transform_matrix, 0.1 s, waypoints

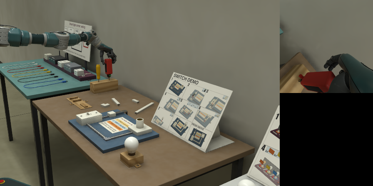R 749 -405 182, -19 -33 -93, 90 -44 -3, 64, tips 15 7 124, 24 86 125, 6 87 125, -10 40 66, -21 39 59. Base. Camera -1173 -1685 688, 84 45 -31, 47 -88 -1
matrix: 0.399 0.897 -0.189 0.749 0.835 -0.441 -0.329 -0.405 -0.378 -0.026 -0.925 0.182; gripper: 0.064; thumb: 0.015 0.007 0.124; index: 0.024 0.086 0.125; middle: 0.006 0.087 0.125; ring: -0.010 0.040 0.066; little: -0.021 0.039 0.059
base: 0.000 0.000 0.000

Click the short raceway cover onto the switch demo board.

matrix: 0.400 0.897 -0.188 0.751 0.835 -0.441 -0.329 -0.403 -0.378 -0.026 -0.925 0.202; gripper: 0.065; ring: -0.010 0.040 0.065
